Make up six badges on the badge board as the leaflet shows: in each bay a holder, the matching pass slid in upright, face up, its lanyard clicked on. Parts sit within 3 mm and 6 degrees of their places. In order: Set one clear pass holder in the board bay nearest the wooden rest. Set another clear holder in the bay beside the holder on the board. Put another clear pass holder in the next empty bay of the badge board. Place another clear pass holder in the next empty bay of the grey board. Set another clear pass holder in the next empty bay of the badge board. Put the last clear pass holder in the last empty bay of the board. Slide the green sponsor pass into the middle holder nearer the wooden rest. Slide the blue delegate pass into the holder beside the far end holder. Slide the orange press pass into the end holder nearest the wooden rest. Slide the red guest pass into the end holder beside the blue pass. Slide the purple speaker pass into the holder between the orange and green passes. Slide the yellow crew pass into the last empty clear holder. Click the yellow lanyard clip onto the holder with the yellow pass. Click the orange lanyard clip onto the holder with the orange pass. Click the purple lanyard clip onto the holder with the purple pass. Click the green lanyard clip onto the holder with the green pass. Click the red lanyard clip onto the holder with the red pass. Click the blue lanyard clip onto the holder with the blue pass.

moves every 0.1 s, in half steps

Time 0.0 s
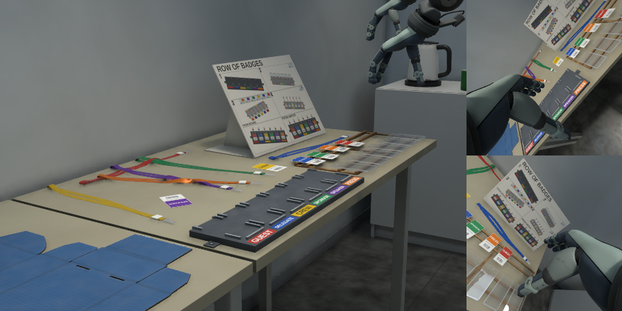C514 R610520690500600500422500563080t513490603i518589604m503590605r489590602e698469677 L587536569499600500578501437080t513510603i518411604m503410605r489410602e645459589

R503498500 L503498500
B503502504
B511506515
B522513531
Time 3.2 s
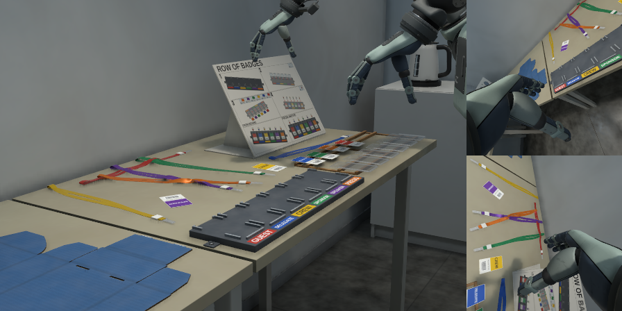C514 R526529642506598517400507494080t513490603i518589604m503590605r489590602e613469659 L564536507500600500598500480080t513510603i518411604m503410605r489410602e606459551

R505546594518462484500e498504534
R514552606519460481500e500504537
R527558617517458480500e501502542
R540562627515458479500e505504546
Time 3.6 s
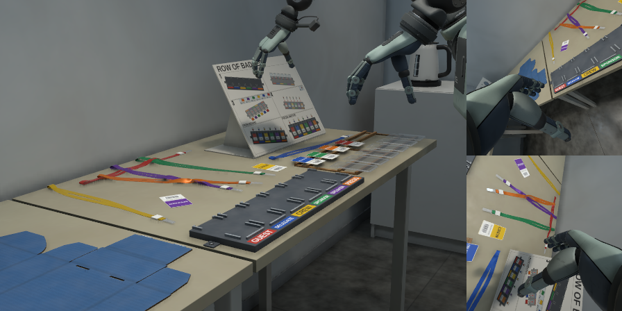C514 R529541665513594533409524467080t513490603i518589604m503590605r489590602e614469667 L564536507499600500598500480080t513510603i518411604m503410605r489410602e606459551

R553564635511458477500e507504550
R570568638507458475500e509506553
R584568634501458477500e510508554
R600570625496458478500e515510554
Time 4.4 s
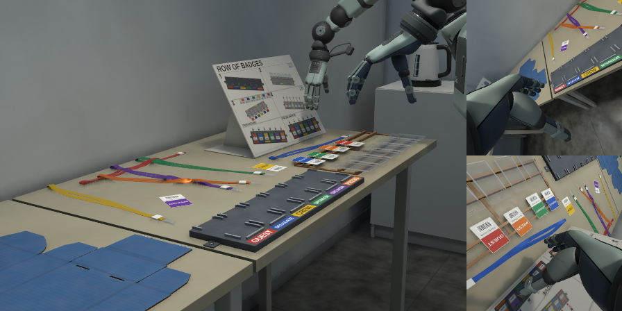C514 R571569713516592535454538420080t513490603i518589604m503590605r489590602e621472689 L564536507500600500598500480080t513510603i518411604m503410605r489410602e606459551

R638546549472466499500e526514548
R635538534472472503500e527514547
R629532524473480507500e529514546
R623528518476492508500e529516543
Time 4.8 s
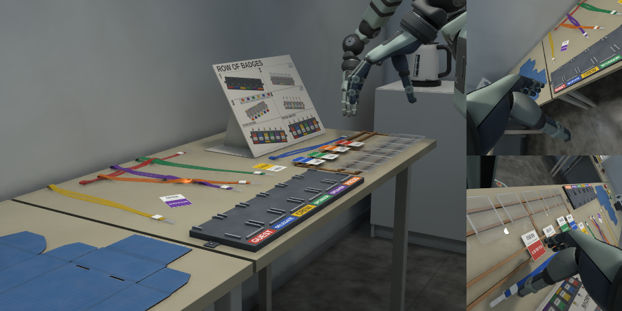C514 R598577720507598518469519407080t513490603i518589604m503590605r489590602e627474699 L564536507499600500598500480080t513510603i518411604m503410605r489410602e606459551

R616528516480504507500e532518543
R608528512485514506500e534518542
R598528505488518507500e533516538
R588524497489520506500e529516533
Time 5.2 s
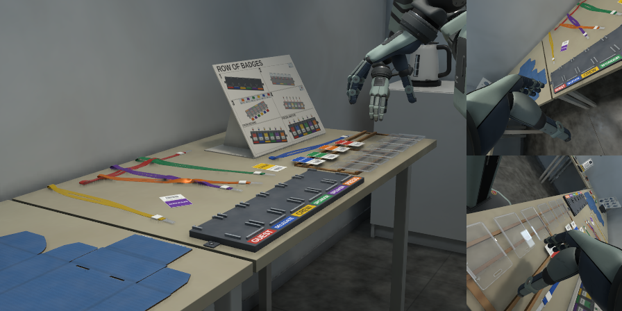C514 R620583722503600506459507409080t513490603i518589604m503590605r489590602e634478708 L564536508499600500598500480080t513510603i518411604m503410605r489410602e606459551

R578520494491518504500e527516527
R566516491492516503500e524514522
R553512491495514504500e520510517
R541508492497512502500
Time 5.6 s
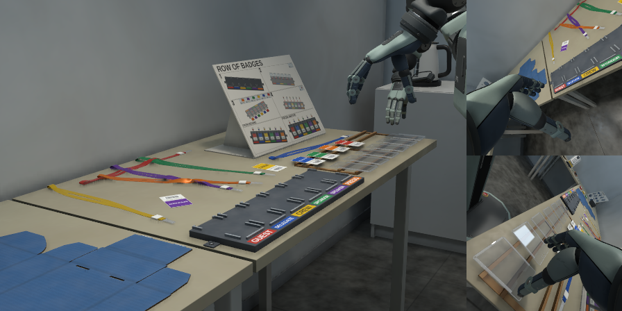C514 R633587720500600501449501414080t513490603i518589604m503590605r489590602e640480713 L564536508499600500598500480080t513510603i518411604m503410605r489410602e606459551

R531506492498508501500
R520504493498504501500
hold
hold
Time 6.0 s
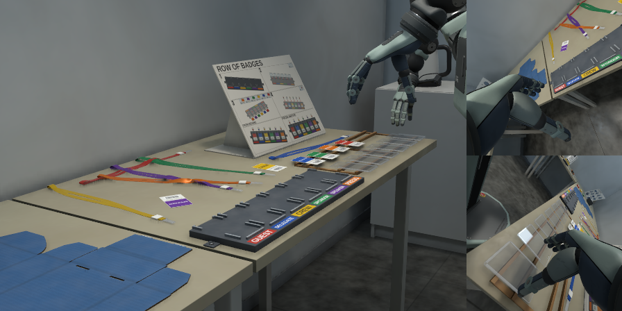C514 R636588719500600500446500416080t513490603i518589604m503590605r489590602e642481715 L564536508500600500598500480080t513510603i518411604m503410605r489410602e606459551

R502498499
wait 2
Rr500498500
Ri501500500m501500500r500479500
Ri502500500r501453487
Rm502500500r502449465
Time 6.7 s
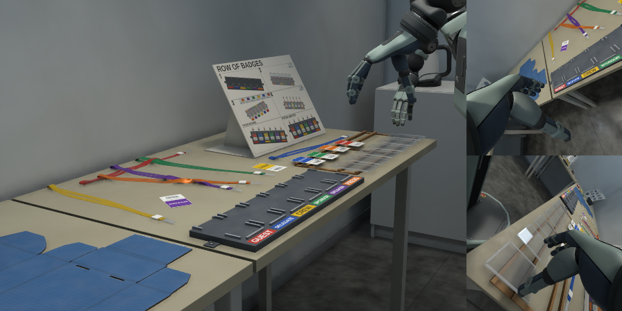C514 R636588719500600500446500416080t513490603i519589604m504590605r490568602e642481714 L564536508500600500598500480080t513510603i518411604m503410605r489410602e606459551

Rr502466454
Rr501489468
Rr501499485
Rr500500495
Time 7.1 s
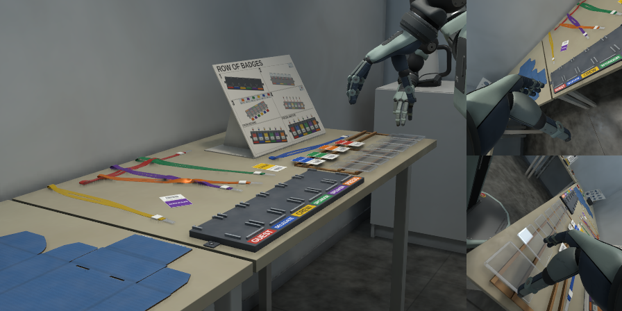C514 R636588719500600500447500416080t513489603i520589604m505590605r491534558e642481714 L564536508499600500598500480080t513510603i518411604m503410605r489410602e606459551

R502502499t500502501i500495501m500498500
R504512502t500505501i500492501m500495500
R506524505500502500500
R508530507t500504501i500496500m500495500
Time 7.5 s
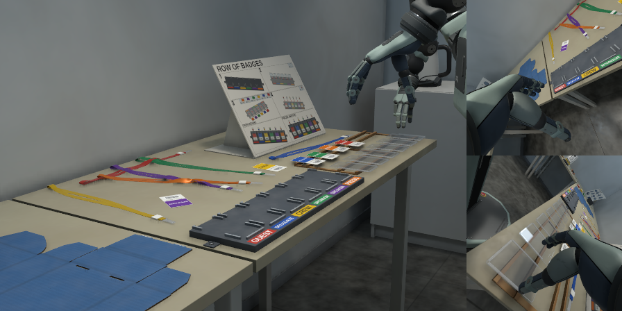C514 R637590720500600500446500416077t513494604i520582605m505586605r491534555e642483716 L564536507500600500598500480080t513510603i518411604m503410605r489410602e606459551

R507530510t500505500m500495500
R506530508t500502500m500499500
R506526505t500512502i500494501m500495501r500500499
R504520502t500501500i501500500m500498500r501500500
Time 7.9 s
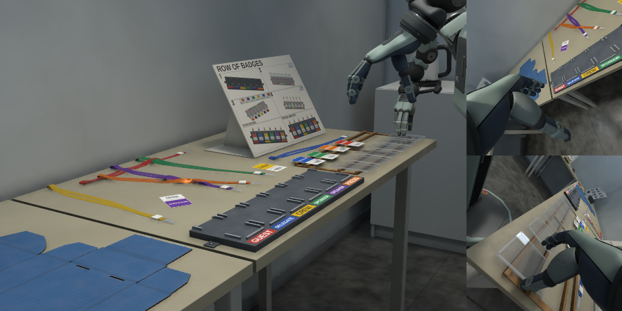C514 R638597722500600500446500416070t513498605i520579605m505582605r491534555e643489720 L564536508499600500598500480080t513510603i518411604m503410605r489410602e606459551

R503512500t500507501i500497501m500496500r501500500
R502506499t500514500i500494501m500493500r500500498
R502502499t500497499i500502500m500501500r499500500
Rm500502500
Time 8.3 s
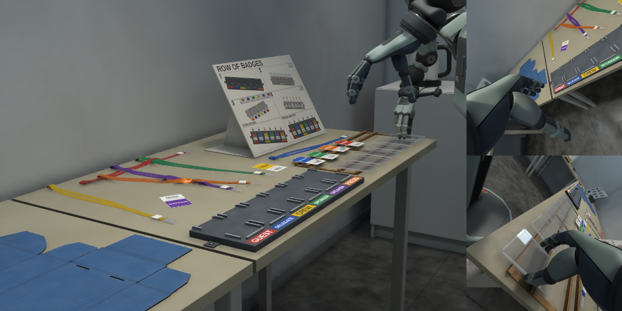C514 R638599722500600500446500416058t513506606i520576606m505577606r492534554e643490721 L564536508499600500598500480080t513510603i518411604m503410605r489410602e606459551

Rt500491499i500504499m500504500
R502500499t500496499r500500501
hold
hold
hold
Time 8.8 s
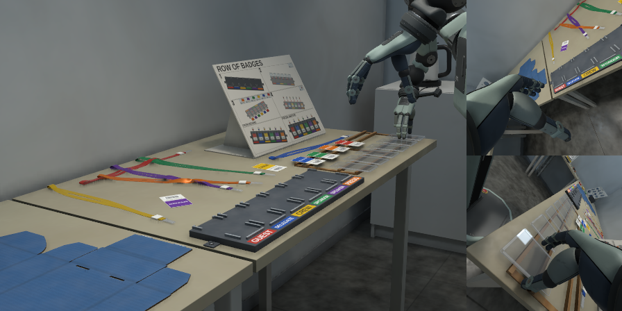C514 R638599722500600500446500416069t513498604i520580605m505580606r491534555e643490721 L564536508500600500598500480080t513510603i518411604m503410605r489410602e606459551

R503498498
hold
R502498496
hold
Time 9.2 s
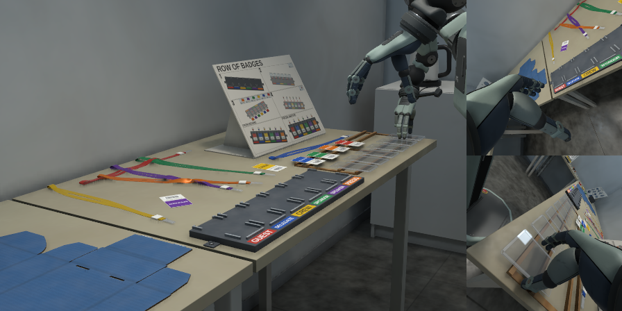C514 R638599722500600500446500416069t513498604i520580605m505580606r491534555e643490721 L564536508499600500598500480080t513510603i518411604m503410605r489410602e606459551

R502498499
Rt500502501
Rt500506501i500497500m500497500
Rt500509501i500493500m500493500
Rt500511500i500490500m500490500
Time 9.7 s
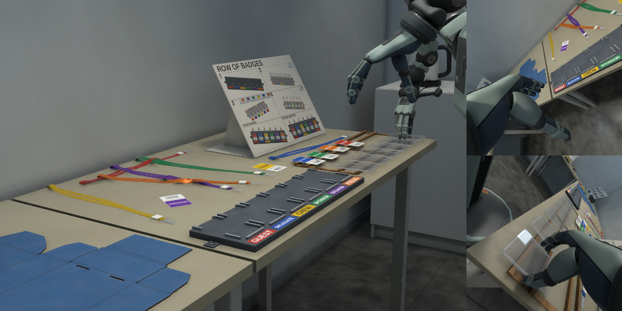C514 R638599722500600500446500416059t513504605i520576605m505576606r491534555e643490721 L564536508499600500598500480080t513510603i518411604m503410605r489410602e606459551

Rt500509500i500489500m500489500
Rt500504500i500497500m500497499
Rt500506500i500497500m500495499r500500499
Rt500507499i500497500m500495499r500500498
Rt500508499
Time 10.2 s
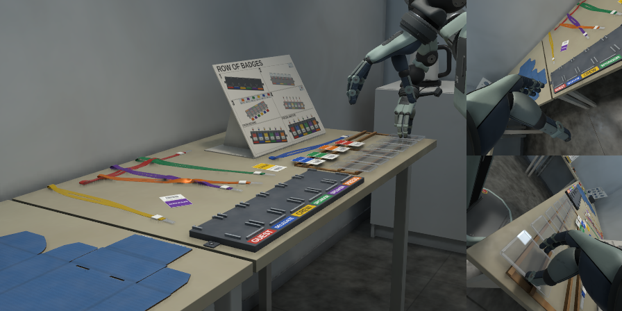C514 R638598722500600500446500416048t513510605i520570605m505572605r491534554e643490721 L564536507500600500598500480080t513510603i518411604m503410605r489410602e606459551

Rt501508499i500496500m500494499r500500498
Rt501509499i499495500
Rt501511499m500493499r500501498
R503492500t501512499i499494500m500492499
R502480499t501513499r500501498
R492464486t501515498i500493499m500491498r500500498
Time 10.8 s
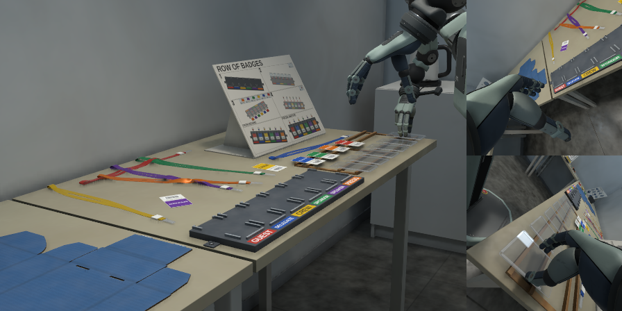C514 R638597722500600500446500416048t513509605i520569606m505572605r491535551e643489720 L564536508500600500598500480080t513510603i518411604m503410605r489410602e606459551

R479452468t501516498r500500498
R464452447i500493499r500501498
R450462430t501515499m499492499r500501498
R444476422t501513499i499494500r500501498
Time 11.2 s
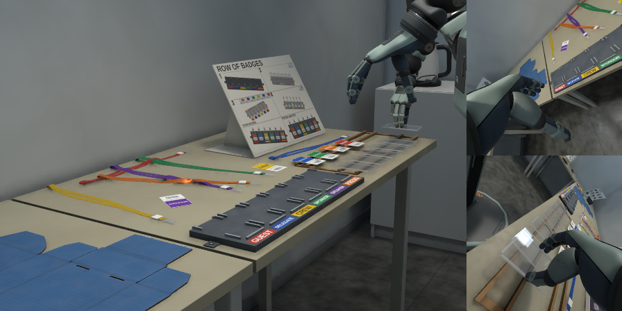C514 R631588712500600500446500416048t512509605i520569605m506571605r491536549e637479711 L564536507499600500598500480080t513510603i518411604m503410605r489410602e606459551

R441486417500502500500i499495500m499493499
R441492417t501512499r500500499
R439496418501500502500t501511499
R434496422m500494499
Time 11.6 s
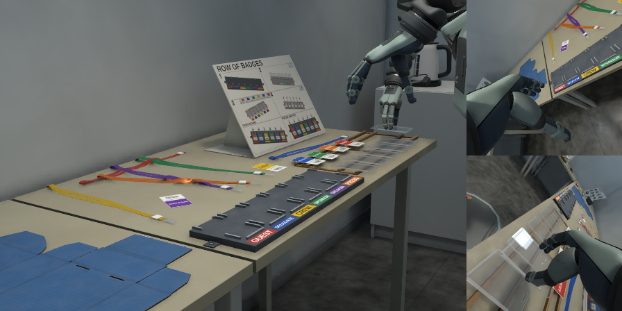C514 R618586695500600501445501416048t512509605i519569606m505571605r491536547e629475701 L564536507499600500598500480080t513510603i518411604m503410605r489410602e606459551

R431498427i500496500
R428498426
R428500424500502503500t501510499
R431498417
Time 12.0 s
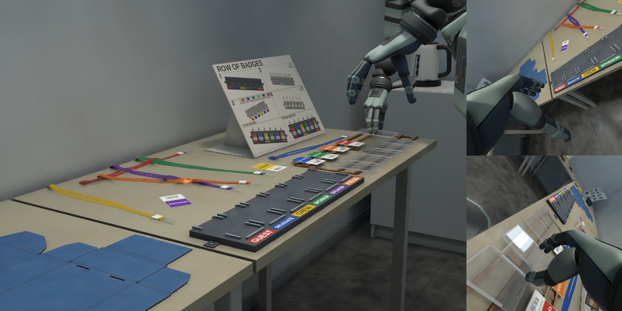C514 R603586679499600501445501417048t512509605i520569606m505571605r491536547e621473692 L564536507500600500598500480080t513510603i518411604m503410605r489410602e606459551

R437498412
R445498409501500502500e458500424
R452498409e462500419
R455500409
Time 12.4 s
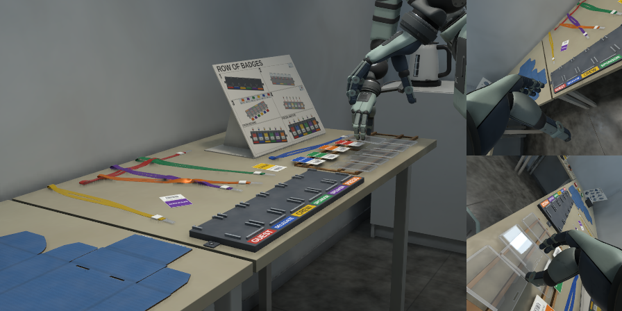C514 R590586660499600502445501417048t512509605i520569606m505571605r491536547e612473676 L564536507500600500598500480080t513510603i518411604m503410605r489410602e606459551

R455500412500502503500
R449498414
R444498417
R441498417501500502500e494506445
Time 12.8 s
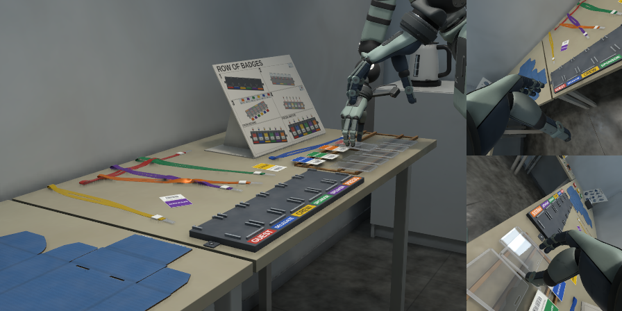C514 R579586641498600502444500417048t512509605i520569606m505571605r491536547e608474659 L564536507499600500598500480080t513510603i518411604m503410605r489410602e606459551

R441500417e495508469
R439500418e490512493
R440502420500500503500e484518495
R442504421e477526492
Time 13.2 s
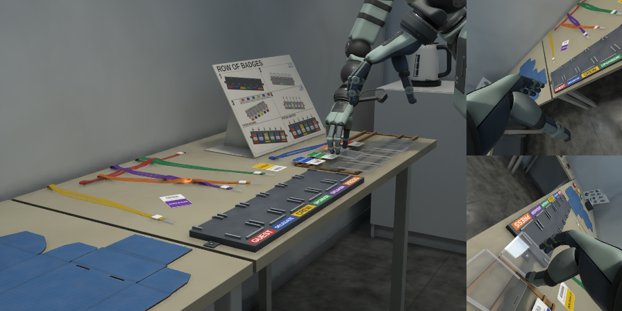C514 R566586623498600502444501417048t512509605i520569606m505571605r491536547e606476655 L564536507499600500598500480080t513510603i518411604m503410605r489410602e606459551

R444510422e471536491
R453518433e468540491
R466526451501502502500e471542491
R483522473e478532497
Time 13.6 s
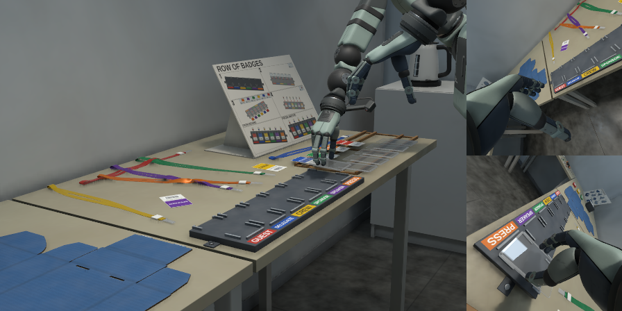C514 R555590608497600503444501417048t512509605i520569606m505571605r491536547e600484653 L564536507500600500598500480080t513510603i518411604m503410605r489410602e606459551

hold
hold
R502498503
hold
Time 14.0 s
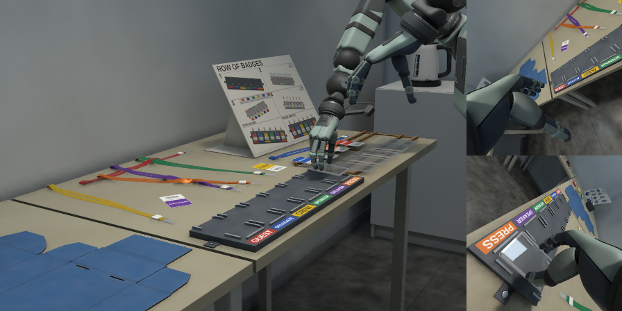C514 R555591607497600503443501418048t512509605i520569606m505571605r491536547e599486653 L564536507499600500598500480080t513510603i518411604m503410605r489410602e606459551

R501506502494500502500
R502516503485500504500
R501518504485502504500
R501514504
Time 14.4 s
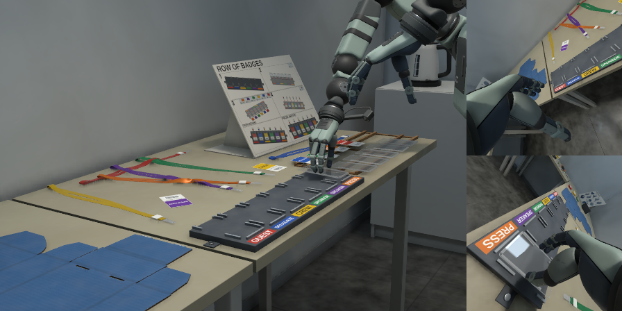C514 R554594607495600496443494418048t512509605i520569606m505571605r491536547e597489657 L564536507500600500598500480080t513510603i518411604m503410605r489410602e606459551

R503506500
R506502501
R506502501503498498500
R504504499508500494500
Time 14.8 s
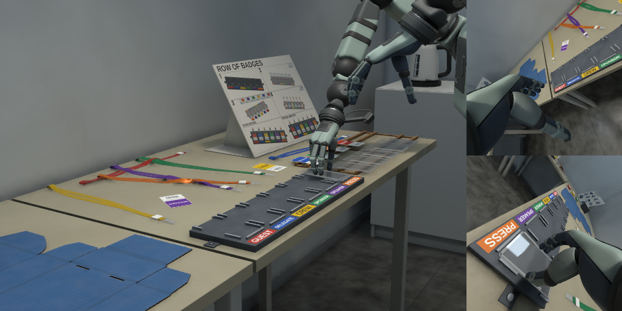C514 R555595607496600496443494418048t512509605i520569606m505571605r491536547e596490657 L564536507500600500598500480080t513510603i518411604m503410605r489410602e606459551

R502502496508500494500
hold
R504498499
hold
